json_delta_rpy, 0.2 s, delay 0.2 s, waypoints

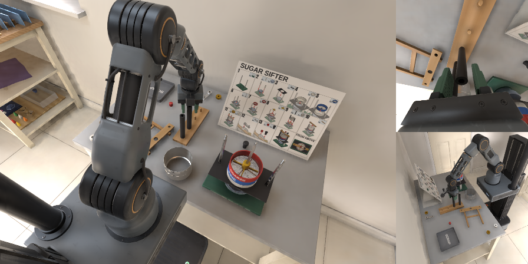R 500 57 142, 0 0 -100, 50 -87 0, 40. Base. Camera -36 -217 741, 57 25 -78, 45 -89 5

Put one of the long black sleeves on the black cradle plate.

{"arm": {"position": {"x": 0.0, "y": 0.0, "z": 0.3}, "rotation": {"roll": 0.3, "pitch": -0.7, "yaw": 0.0}, "grip": 0.00}}
